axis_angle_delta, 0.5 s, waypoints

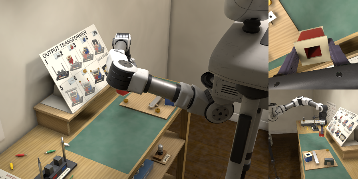R 726 -166 187, 1 0 -100, 25 97 0, 56. Base. Camera 16 1046 1016, 40 -75 -52, -88 -47 0

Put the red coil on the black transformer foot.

position: 2.1 20.6 1.9; rotation: 0.02 0.01 -1.00 28.1; gripper: 4.4
base: 0.0 0.0 0.0
